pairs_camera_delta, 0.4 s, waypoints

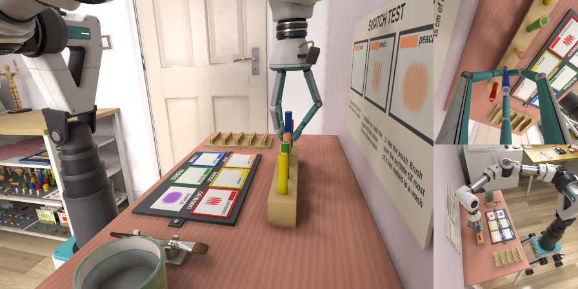R 160 -18 581, 5 95 31, -95 -4 30, 9, tips 0 -12 198, 9 6 199, -9 6 199. Camera 1024, -7 -95 -31

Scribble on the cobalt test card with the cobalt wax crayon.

position x=-137 y=-30 z=+56 rotation rx=+0.3 ry=-0.6 rz=+1.7 grip=+6 thumb thumb_x=+0 thumb_y=+19 thumb_z=-7 index index_x=-24 index_y=-15 index_z=-11 middle middle_x=+25 middle_y=-15 middle_z=-12
